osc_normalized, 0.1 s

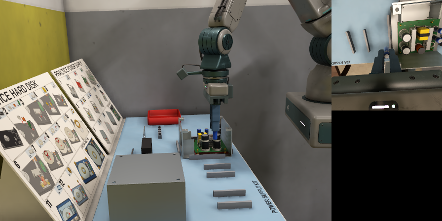R 423 225 111, 1 0 -100, 17 -99 0, 10. Base. Camera 421 1097 369, 15 -96 -24, -99 -14 -3

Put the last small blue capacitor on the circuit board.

[0.004, -0.161, 0.006, 0.000, 0.000, 0.000, 0.99, 0.000, 0.000, 0.000]
